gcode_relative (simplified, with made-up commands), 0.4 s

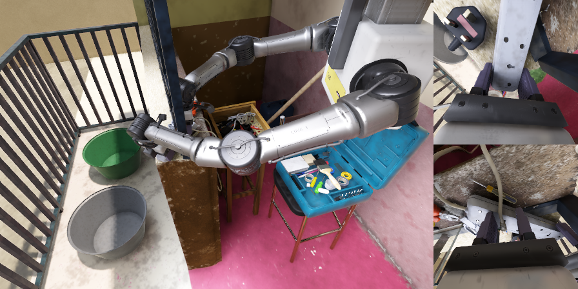R 614 35 1095, 4 1 -100, -25 97 0, 38. L 677 165 1072, -11 -32 -94, -95 32 0, 49. Base. Camera 383 766 1686, 11 -73 -67, -99 -12 -4

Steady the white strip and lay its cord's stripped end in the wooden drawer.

T1 G91 G1 X0.0 Y0.0 Z0.0 A0.0 B0.0 C0.0 S0.0
T2 G91 G1 X0.0 Y0.0 Z0.0 A0.0 B0.0 C0.0 S39.7
